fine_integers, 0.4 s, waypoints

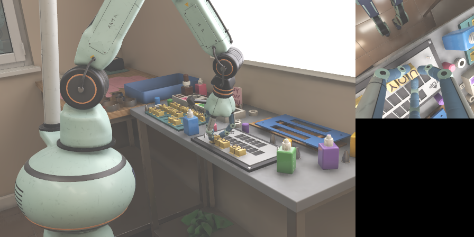R 328 -96 41, -2 34 -94, 87 47 16, 22, tips 0 -20 146, 13 7 144, -19 11 147. Base. Camera -303 -1029 471, 45 84 -31, 86 -50 -9
32756,-9566,4078,-14562,-25311,-4368,2208,0,-1953,14630,1349,743,14449,-1933,1089,14654,0,0,0

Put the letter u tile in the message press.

32654,-9357,3981,-14520,-25855,-4935,656,0,-1583,14497,1385,752,14465,-1523,590,14449,-3,6,0
